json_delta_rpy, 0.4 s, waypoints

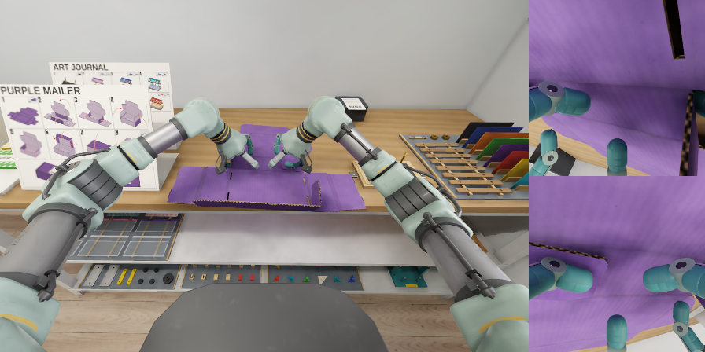R 658 -46 32, 28 44 -86, 12 87 48, 45, tips 0 -30 132, 27 16 132, -27 15 132. L 658 52 29, 29 -43 -85, -12 87 -48, 51, tips 0 38 136, 27 -15 132, -27 -15 133. Base. Head 0 43. Camera 110 2 474, 73 0 -68, 0 -100 0

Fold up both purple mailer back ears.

{"right": {"position": {"x": -1.2, "y": 2.3, "z": -3.5}, "rotation": {"roll": 0.4, "pitch": 0.1, "yaw": 0.1}, "thumb": {"thumb_x": 0.0, "thumb_y": -1.4, "thumb_z": 1.1}, "index": {"index_x": 0.0, "index_y": -0.2, "index_z": -0.3}, "middle": {"middle_x": 0.3, "middle_y": -0.2, "middle_z": 0.0}}, "left": {"position": {"x": -2.0, "y": -4.0, "z": 0.0}, "rotation": {"roll": -0.8, "pitch": 0.1, "yaw": -0.1}, "grip": 0.37, "thumb": {"thumb_x": 0.0, "thumb_y": -9.7, "thumb_z": 7.6}, "index": {"index_x": 7.0, "index_y": -4.0, "index_z": 9.0}, "middle": {"middle_x": -7.0, "middle_y": -4.0, "middle_z": 9.0}}, "base": {"forward": -0.1, "left": -0.1, "turn_left": 0.0}}
